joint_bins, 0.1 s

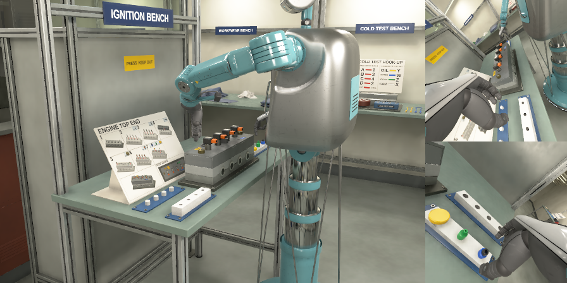R joints 37 83 -83 101 14 -18 76, 358 -463 80, 0 0 -100, 100 0 0, 44, tips 15 6 124, 15 87 125, 6 43 74. L joints 79 108 -95 122 118 -51 -62, 270 397 265, 0 0 -100, -50 87 0, 32, tips 16 -23 124, 24 -70 125, 6 -70 125. Torso joints 451. Base. Camera -383 1492 572, 46 -85 -25, -88 -47 0

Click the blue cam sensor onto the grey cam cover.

128 128 128 128 128 128 128 116 128 128 128 128 128 128 128 128 128 128 128 128 128 128 128 128 85 128 128 128 128 128 128 128 128 128 128 128 128 128
